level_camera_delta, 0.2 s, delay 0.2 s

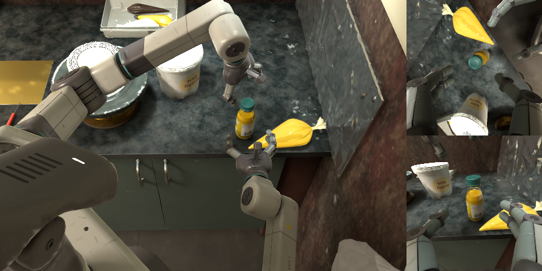R 129 916 640, -1 26 97, 100 0 1, 93, tips 0 -56 145, 12 55 147, -12 55 147. L 110 807 726, 22 95 21, -63 31 -71, 74, tips 0 47 146, 12 -45 146, -12 -45 146. Camera 1033, 0 82 58, 100 0 0

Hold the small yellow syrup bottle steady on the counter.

R500511513500500500494t500503500i500498500m500498500 L500500500500500500501t500500500i500500500m500500500
